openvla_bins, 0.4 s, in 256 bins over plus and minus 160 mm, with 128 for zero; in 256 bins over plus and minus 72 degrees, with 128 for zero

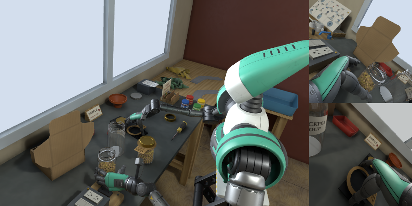R -120 161 1419, -12 86 49, -90 -30 31, 96, tips 15 -13 123, 24 106 124, 6 106 125, -10 40 66, -22 39 60. L -189 285 1041, -31 -14 94, 95 -6 30, 96, tips 15 12 123, 21 -106 124, 4 -106 125, -13 -107 122, -28 -104 102. Base. Camera 862, 11 -87 -49

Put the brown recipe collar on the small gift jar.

128 130 129 128 128 128 255 128 128 128 128 128 128 128 128 129 128 128 128 128 128 128 128 128 128 128 128 128 255 128 128 128 128 128 128 128 128 128 128 128 128 128 128 128 128 128 128
